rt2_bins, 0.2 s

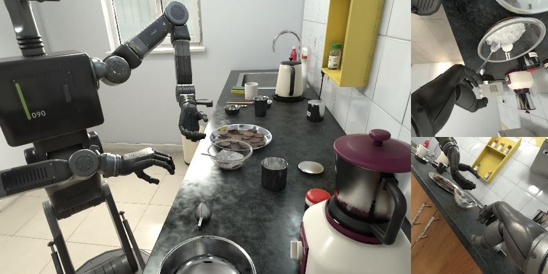R 344 212 986, 10 56 -82, 14 81 57, 38, tips 15 20 124, 21 73 126, 4 74 126, -12 74 122, -27 76 109. L 302 398 1070, 97 -15 19, -11 40 91, 36, tips 15 -21 124, 21 -72 125, 4 -73 126, -12 -73 122, -27 -75 109. Camera 980 -40 1410, -76 50 -42, 57 82 -6

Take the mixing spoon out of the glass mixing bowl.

0 128 128 128 128 128 128 154 128 128 128 128 128 128 128 128 128 128 128 128 128 128 128 125 119 103 129 131 134 160 128 128 128 128 128 128 128 128 128 128 128 128 128 128 128
